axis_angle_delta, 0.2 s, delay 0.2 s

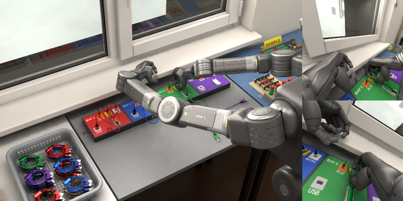R 648 90 32, 14 19 -97, 99 -9 13, 0, tips 17 41 104, 19 57 108, 7 45 62, -10 43 55, -22 42 51. L 684 167 102, -7 -72 -69, -86 40 -32, 5, tips 18 -32 107, 18 -62 108, 6 -44 74, -10 -40 66, -21 -39 60. Base. Camera -456 890 1160, 64 -39 -67, -52 -86 0

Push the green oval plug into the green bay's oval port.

right position: -0.1 -0.2 -1.0; rotation: -0.03 0.90 -0.44 0.8; thumb: 0.4 1.9 -1.4; index: 0.5 -2.4 -1.8; middle: 0.0 0.0 0.3; ring: 0.0 0.0 0.3; little: 0.1 -0.1 0.2
left position: 0.1 0.0 -0.1; rotation: -0.16 0.96 -0.22 0.1; gripper: 0.5; thumb: 0.0 0.0 0.0; index: 0.0 0.0 0.0; middle: 0.0 0.0 0.0; ring: 0.0 0.0 0.0; little: 0.0 0.0 0.1
base: 0.0 0.0 0.0
